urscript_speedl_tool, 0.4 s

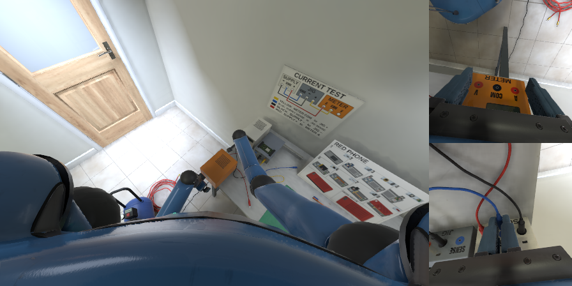R 192 859 500, 25 94 25, -70 0 72, 10. L -72 842 241, 19 97 18, -70 0 71, 94. Base. Camera 906, 0 85 53, 100 0 0

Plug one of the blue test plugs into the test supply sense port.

speedl(in_tool([-0.006, 0.002, 0.003, 0.00, 0.00, 0.00]), a=5) # right
rq_move(254) # right
speedl(in_tool([0.000, 0.000, 0.000, 0.00, 0.00, 0.00]), a=5) # left
rq_move(0) # left
set_base([0.000, 0.000, 0.000])
